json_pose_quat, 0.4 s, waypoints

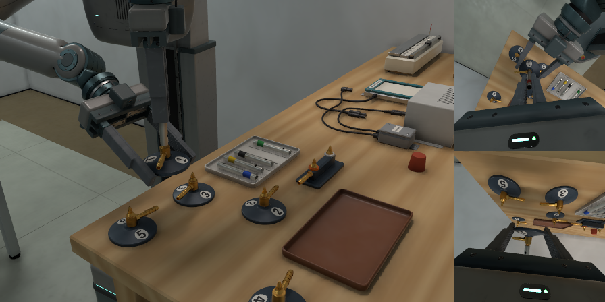R 509 456 100, 15 85 -50, -98 17 0, 79. L 509 449 195, -1 0 -100, -84 -55 1, 12. Camera 1003 866 446, -76 -46 -45, -51 86 -1
{"right": {"position": [0.509, 0.456, 0.100], "rotation": [0.381, -0.556, 0.664, 0.322], "gripper": 0.079}, "left": {"position": [0.509, 0.449, 0.195], "rotation": [0.004, 0.880, -0.476, -0.002], "gripper": 0.012}}

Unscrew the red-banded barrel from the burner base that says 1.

{"right": {"position": [0.508, 0.455, 0.100], "rotation": [0.381, -0.556, 0.665, 0.322], "gripper": 0.069}, "left": {"position": [0.510, 0.450, 0.196], "rotation": [0.000, 0.951, -0.310, -0.001], "gripper": 0.000}}
